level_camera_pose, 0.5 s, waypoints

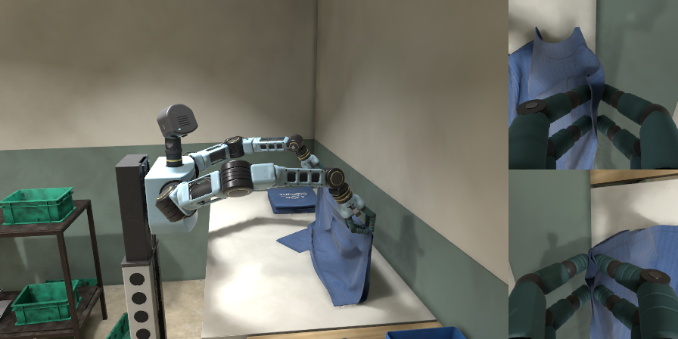R 361 523 1132, 57 82 5, -81 58 -7, 1, tips 19 -10 129, 19 7 128, -19 8 128, -19 -9 129. L 314 530 1718, 58 82 5, 81 -58 8, 1, tips 19 10 129, 19 -7 128, -19 -7 129, -19 9 130. Base. Camera 801, -1 27 96, 100 2 0
R590631533557582505419558493001t500500500i500500500m500500500r500500500 L578632679558582505581442508001t500500500i500500500m500500500r500500500 B500500500

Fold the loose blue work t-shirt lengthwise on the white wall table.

R589638533557582506418557492000t500521488i500471479m500470479r500531479 L576639679558582505581442508000t500478488i500530479m500530478r500466477
